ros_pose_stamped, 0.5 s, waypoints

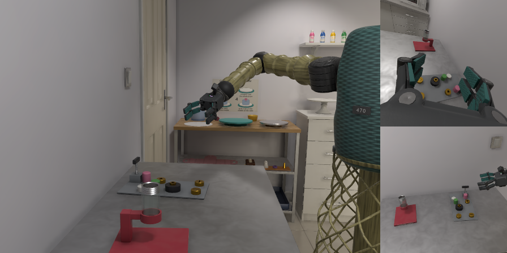R 538 -464 274, 88 31 -37, 35 -93 6, 86. Camera 1332 584 448, -58 -80 -16, -81 59 1
pose: {position: {x: 0.5383, y: -0.4640, z: 0.2737}, orientation: {x: -0.812, y: -0.167, z: -0.554, w: 0.075}}
gripper: {position: 0.0861}

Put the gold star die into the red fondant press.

pose: {position: {x: 0.5959, y: -0.4956, z: 0.2111}, orientation: {x: -0.870, y: -0.016, z: -0.493, w: 0.012}}
gripper: {position: 0.0778}
